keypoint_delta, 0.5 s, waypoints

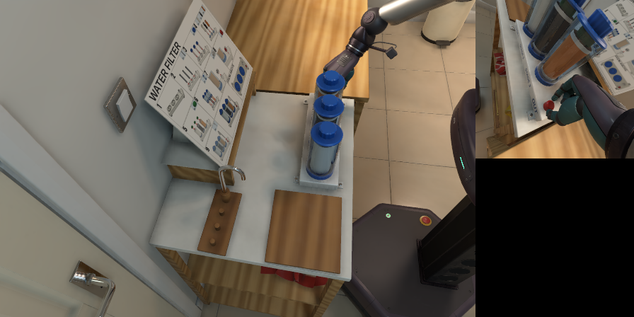R 250 808 801, -6 100 -2, -80 -6 -59, 11, tips 15 28 125, 15 65 126, 6 43 73, -10 40 65, -21 39 58. Base. Camera 868, -8 82 57, 100 9 0

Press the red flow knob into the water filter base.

R500492500494501496505501504t500505500i500496499m500500501r500501501l500500502 B500500500
